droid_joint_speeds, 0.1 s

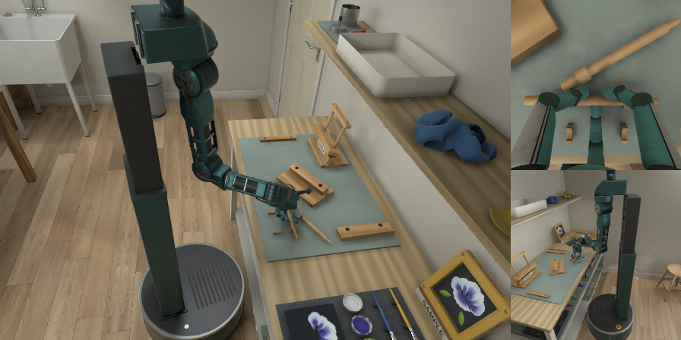R joints 51 -1 101 51 -92 81, 378 -191 36, 30 -7 -95, -65 -74 -15, 24, tips 0 -22 153, 19 11 152, -15 8 155. Torso joints 743. Base. Camera -144 -913 1035, 33 68 -66, 92 -39 6

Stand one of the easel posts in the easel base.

[0.00, 0.00, 0.11, 0.00, -0.07, 0.09, 0.94, 0.000, 0.000, 0.000, 0.000, 0.000, 0.000, 0.000, 0.000, 0.000, 0.000, 0.000, 0.000, 0.00]
